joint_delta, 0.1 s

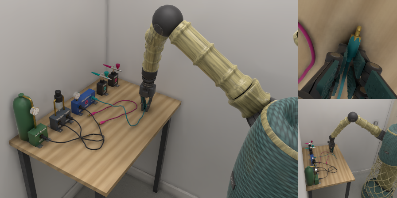R joints 125 16 -43 104 51 -35 17, 553 -673 869, 0 0 -100, -98 18 0, 12. Torso joints 675. Base. Camera 479 685 1856, 4 -82 -57, -99 -11 9

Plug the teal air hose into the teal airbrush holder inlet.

R519480481500472469503488 B500500500
